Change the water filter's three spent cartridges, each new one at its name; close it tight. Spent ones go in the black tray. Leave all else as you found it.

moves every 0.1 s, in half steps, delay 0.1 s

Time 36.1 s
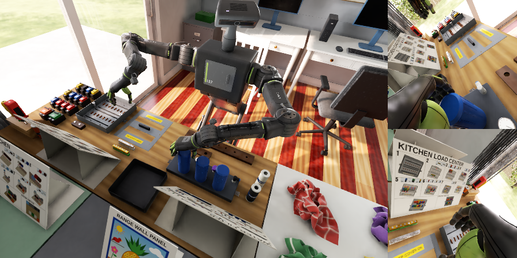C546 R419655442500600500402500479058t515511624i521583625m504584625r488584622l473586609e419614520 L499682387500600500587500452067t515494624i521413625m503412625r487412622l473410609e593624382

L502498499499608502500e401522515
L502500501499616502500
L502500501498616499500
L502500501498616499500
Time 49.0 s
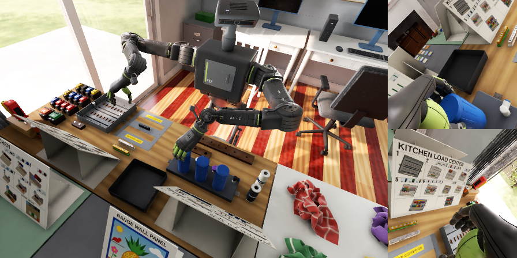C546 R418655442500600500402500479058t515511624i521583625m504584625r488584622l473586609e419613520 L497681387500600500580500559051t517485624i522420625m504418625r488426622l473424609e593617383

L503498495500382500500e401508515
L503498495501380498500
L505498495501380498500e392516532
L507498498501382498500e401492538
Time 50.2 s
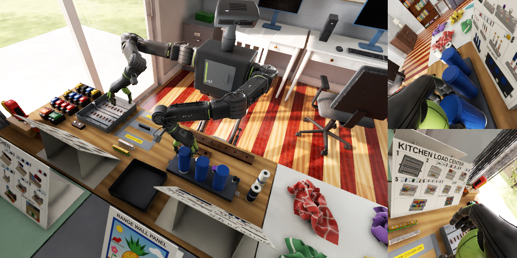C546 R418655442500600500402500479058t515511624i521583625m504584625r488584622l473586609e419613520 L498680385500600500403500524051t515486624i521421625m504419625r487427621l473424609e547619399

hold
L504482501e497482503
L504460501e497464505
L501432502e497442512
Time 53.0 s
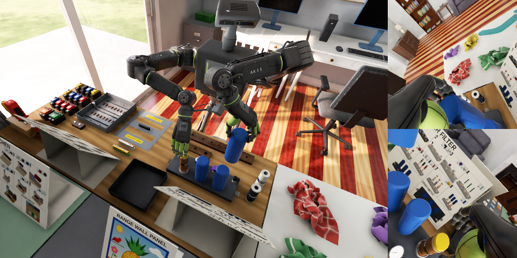C546 R499671386500600500486500401058t515511624i521583625m504584625r488584622l473586609e441614457 L545623361500600499403500524051t515486624i521421625m504419625r487427621l473424609e588570404

R499498504500500500500
hold
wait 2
L499498504
L497498503
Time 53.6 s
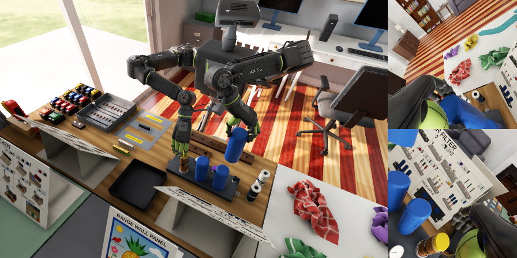C546 R499671386500600500486500401058t515511624i521583625m504584625r488584622l473586609e441614457 L545623362500600499403500524051t515486624i521421625m504419625r487427621l473424609e588570404

L497496503
R498498501 L499496504
hold
hold
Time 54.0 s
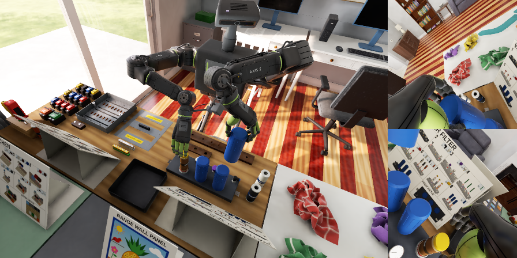C546 R499671386500600500486500401058t515511624i521583625m504584625r488584622l473586609e441614457 L544623362500600499403500524051t515486624i521421625m504419625r487427621l473424609e587570404

R502516501
R501536496
R501550496
R502556501
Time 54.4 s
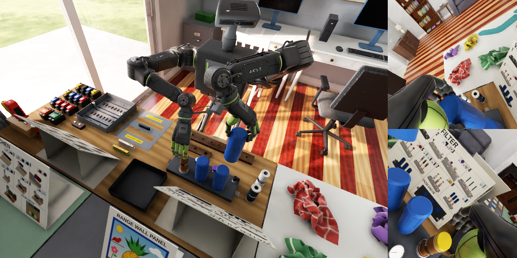C546 R499675386500600500486500401058t515511624i521583625m504584625r488584622l473586609e441616456 L544623362500600499403500524051t515486624i521421625m504419625r487427621l473424609e587570404

R501550502 Lt500461489m502514497
R501538502
R499520502
R499504502
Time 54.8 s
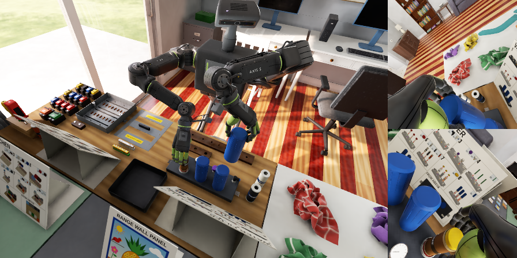C546 R499686385500600500486500401058t515511624i521583625m504584625r488584622l473586609e442623455 L544623362500600499403500524051t514486624i521421625m505419625r487426621l473424609e587570404

hold
hold
Rt500506500i500495500m500495500r500495500l500495500 Lt504461489r500504499
hold
Ri500495500m500495500r500495500l500496500
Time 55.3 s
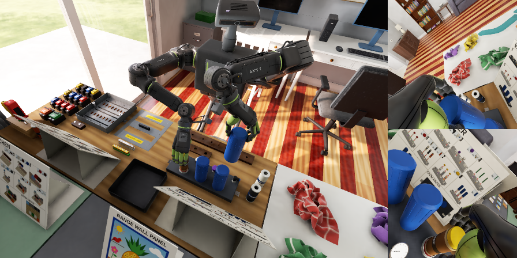C546 R499687385500600500486500401057t515511624i521582625m504583625r488583622l473584609e442623455 L544623362500600499403500524051t513486624i521421625m505419625r487426621l473424609e587570404

Rt500504500i500495500m500495500r500495500l500496500
Rt500504500i500495500m500495500r500495500l500495500
Ri500496500m500495500r500495500
Rt500504500i500496500m500495500r500495500l500495500
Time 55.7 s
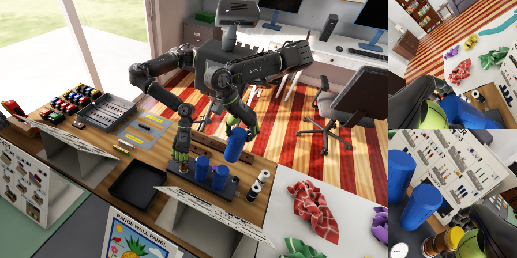C546 R499687385500600500486500401043t515518624i521575625m504576625r488576622l473578609e442623455 L544623362500600499403500524051t514486624i521421625m505419625r487426621l473424609e587570404

Rt500504500i500496500m500495500r500495500l500495500
Rt500504500i500496500m500495500r500494500l500495500
Rt500499500i500496501m500500499r500495500l500495500
Rt500507499i500498500m500497499r500496500
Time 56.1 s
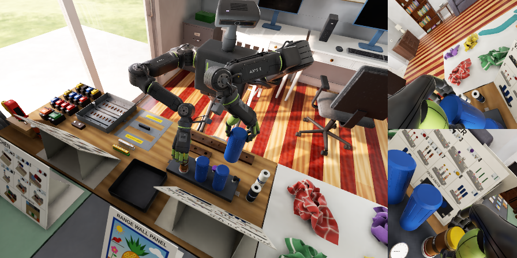C546 R499687385500600500486500401037t515520625i521571625m504571626r488570622l472572609e442623455 L544623362500600499403500524051t514486624i521421625m505419625r487426621l473424609e587570404

Rt501523495i500491498m500494498
Rt503536488i499484495m500490497 Lt505461489
Rt503538486i499481494m500488496
R499486502t503534487i499480494m501486496r500498500l500497500
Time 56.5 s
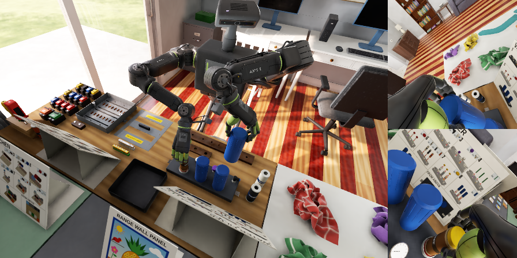C546 R499687385500600500486500401033t516523624i521571626m504572626r488566622l472569609e442623455 L544623362500600499403500524052t514486624i521421625m505419625r487426621l473424609e587570404

R499464502t502525493i500484496m501488497
R499436502t502527491i500483495m501487496
R499412502t502531489i499481494m501486495
R502400501501500498500t503534487i499479494m501485495
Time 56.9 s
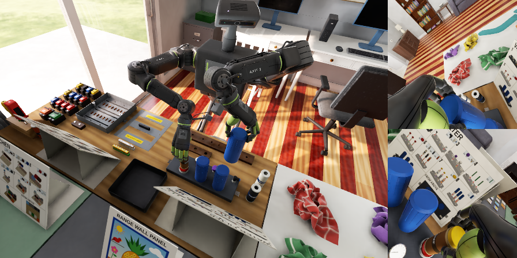C546 R499680385500600500486500401033t516524624i522571626m504572626r488564622l472566609e441619456 L544623362500600499403500524052t516486624i521421625m505419625r487427621l473424609e587570404

R501400502t503536486i499478493
R492414498
R477434492500502500500
R455460482
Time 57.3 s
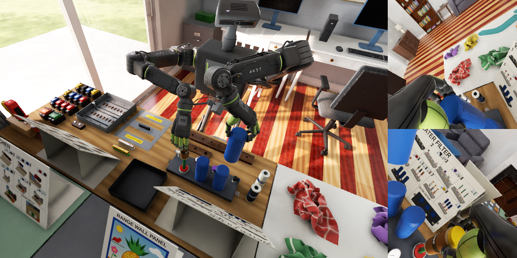C546 R498660385501600500486500401032t515524624i522570625m504572626r488564622l472566609e441609458 L544623362500600499403500524052t516486624i521421625m505419625r487427621l473424609e587569404

R430486473500504500500
R416508467500506500500
R410522466
R414528467499504502500
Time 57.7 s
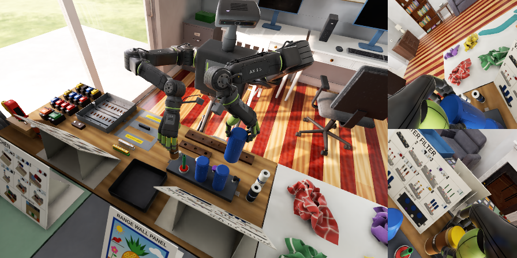C546 R485656379501600500483501401032t515524624i522570626m504572626r488564622l472566609e438609461 L544623362500600499403500524052t516486624i521421625m505419625r487427621l473424609e587570404

R421532471499504502500
R434530474499504502500
R449524480
R470514488498502499500
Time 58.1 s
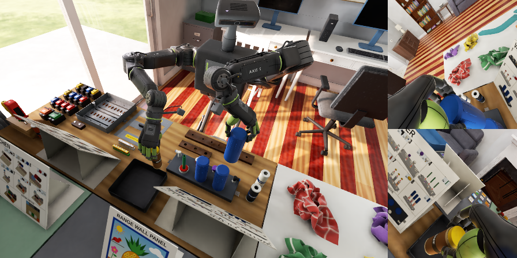C546 R467663372500600501480501402032t515524624i522570626m504572626r488564622l472566609e435614463 L544623362500600499403500524052t516486624i521421625m505419625r487427621l473424609e587569404

hold
Lt502461489m500514497r501503500
hold
hold
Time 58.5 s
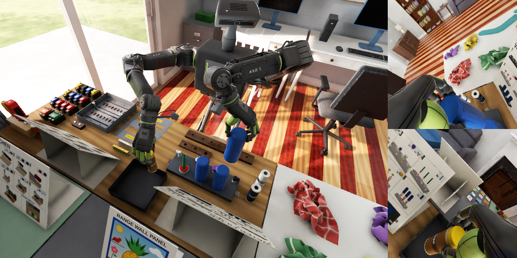C546 R463666370501600500479500402032t515524624i522570625m504572626r488564622l472566609e435616463 L544623362500600499403500524051t516486624i521421625m505419625r487427621l473424609e587569404

hold
hold
Rt505536486m500484495
hold
hold
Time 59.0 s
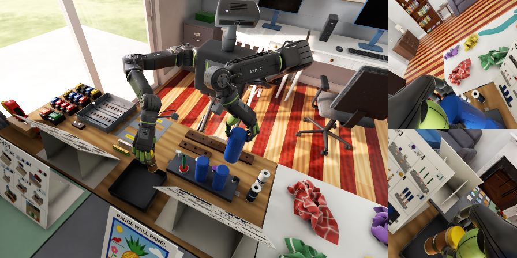C546 R463665370501600500479500402032t516524624i522570626m504572626r488564622l472566609e435616463 L544623362500600499403500524051t516486624i521421625m504419625r487427622l473424609e587569404

R502518499498500506500
R501542496495500511500
R501568498
R500582500
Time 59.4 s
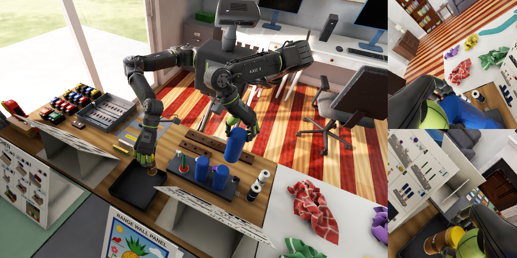C546 R463672369496600498479497402032t517524624i522570625m504571626r488564622l472566609e435618463 L544623362500600499403500524051t516486624i521421625m504419625r487427622l473424609e587569404

R499586502
R501578502
R501562504499500502500
R501544502
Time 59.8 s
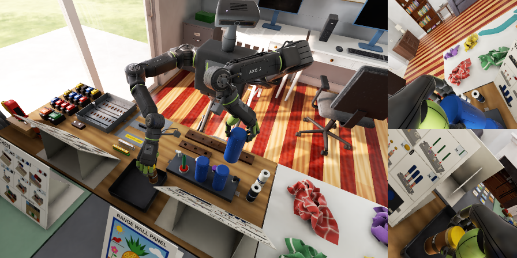C546 R463691369496600498479497402032t517524624i522570625m504571626r488564622l472566609e436627461 L544623362500600499403500525051t516486624i521421625m504419625r487427622l473424609e587569404

R501526502
R501516502
Rt502536486i498478493
hold
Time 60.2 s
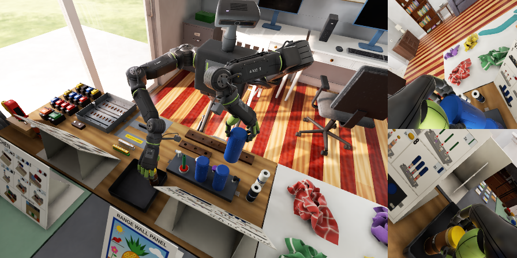C546 R463696368495600498479497402032t517524624i522570625m504571626r488564622l472566609e437631461 L544623362500600499403500524051t516486624i521421625m504419625r487427622l473424609e587569404

hold
R499496502
hold
Lt501461489i498522495
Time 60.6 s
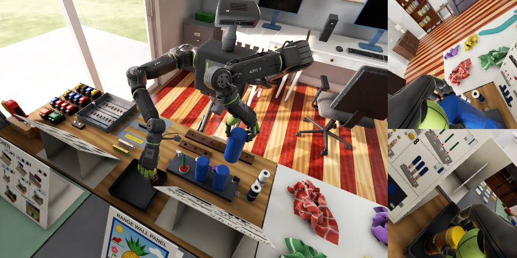C546 R463696368495600498479497402032t516524624i521571625m503571626r488564622l472566609e437631461 L544623362500600499403500524051t516486624i521421625m504419625r487427622l473424609e587570404

R501498502
Rt502531489i499481494m501487495
R501500502t500513497i500492498m501494498
R501504502500498500500t500499500i500501500m500501500r500501500l500501500
Rt500497500i500503500m500503500r500503500l500503500
R501502504t500496500i500504500m500504500r500505500l500505500
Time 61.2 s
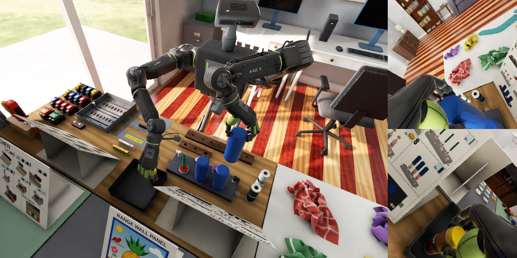C546 R463696368495600498480497402035t516523624i521572626m503573626r488564622l472566609e437631461 L544623362500600499403500524051t515486624i521421625m504419625r487427622l473424609e587569404

R501500504500498500500t500487499i500512499m500512499r500514500l500514500
Rt499489500i500512500r500512500l501513500
R499496502500498500500t499493500i500506500m500505499r500512500l501510500
R500494500i500499500m501499500l500506500
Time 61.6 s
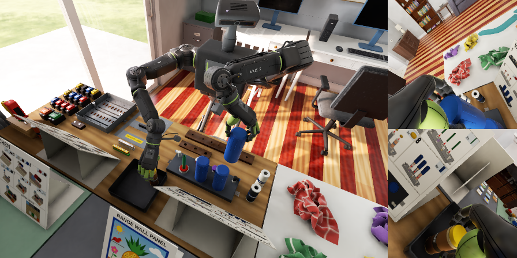C546 R463697369495600498481497402055t516513624i521583625m503583626r488576622l472578610e437631461 L544623362500600499403500524051t515486624i521421625m504419625r487427622l473424609e587570404

R500478500501500496500t500501500
R499458502504504491500t500501500
R494440507504506493500m500499500
R488430513501506496500
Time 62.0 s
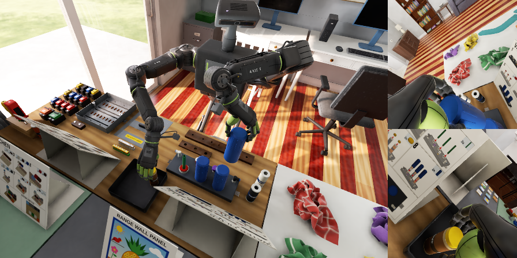C546 R463692369498600500480499402056t515512624i521582625m504582625r488582622l472584610e436629461 L544623362500600499403500524051t515486624i521421625m504419625r487427622l473424609e587569404

R471436532501508498500
R451448553500510500500
R437460566500510500500
R434472571500510500500
